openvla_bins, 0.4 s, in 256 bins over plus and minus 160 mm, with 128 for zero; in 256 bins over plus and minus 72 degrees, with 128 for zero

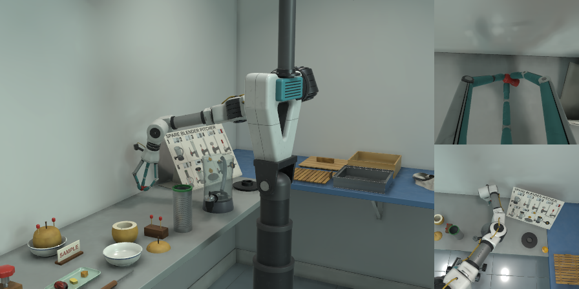R -336 192 2251, -28 87 40, 81 -1 59, 15, tips 0 -12 199, 14 8 199, -12 7 199. Base. Camera 716, 0 -98 -21

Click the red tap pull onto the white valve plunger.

166 85 84 87 105 145 0 128 130 127 125 127 127 131 126 126 128 128 128
